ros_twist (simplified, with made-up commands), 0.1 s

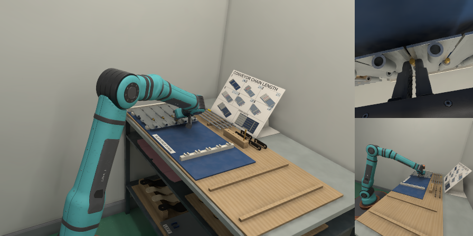R 496 689 51, -30 71 -64, -92 -39 0, 7. Camera 266 -774 705, 14 90 -40, 99 -13 7

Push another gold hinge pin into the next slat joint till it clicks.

twist: {linear: {x: -0.018, y: 0.051, z: 0.001}, angular: {x: 0.02, y: 0.02, z: 0.00}}
gripper: {position: 0.000}
